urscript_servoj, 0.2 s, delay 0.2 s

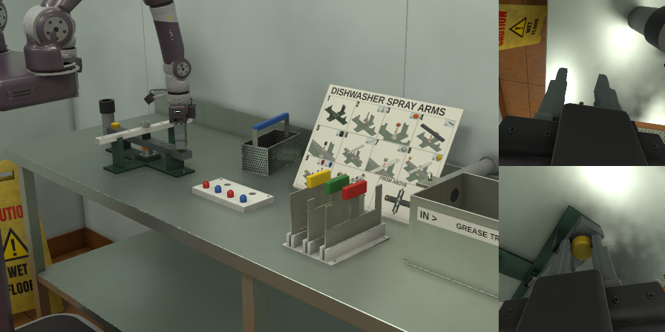R joints 10 39 42 87 1 12 34, 407 -248 874, 0 0 -100, -71 -71 0, 26. L joints 23 35 27 103 1 15 -24, 386 327 939, 0 0 -100, 0 -100 0, 38. Torso joints 820. Base. Camera -827 -1891 1494, 64 70 -32, 73 -68 -2
servoj([0.1715, 0.6816, 0.7358, 1.5204, 0.0107, 0.2037, 0.6005]) # right
rq_move(184) # right
servoj([0.4039, 0.6144, 0.4733, 1.7942, 0.0125, 0.2548, -0.4127]) # left
rq_move(153) # left
set_torso([0.820])
set_base([0.000, 0.000, 0.0000])

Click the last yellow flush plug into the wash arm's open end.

servoj([0.1731, 0.7287, 0.7377, 1.4852, 0.0117, 0.1907, 0.5978]) # right
rq_move(254) # right
servoj([0.4005, 0.6179, 0.4712, 1.7897, 0.0083, 0.2593, -0.4052]) # left
set_base([0.000, 0.000, 0.0001])
